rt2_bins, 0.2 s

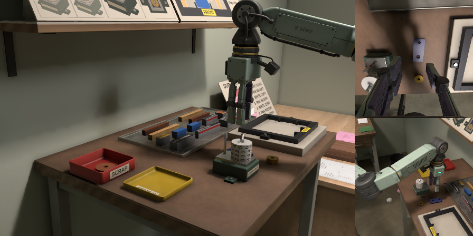R 676 -247 113, -1 1 -100, 2 -100 -1, 45. Camera 260 530 348, 60 -75 -27, -78 -63 1

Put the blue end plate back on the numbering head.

0 133 121 102 128 128 124 160
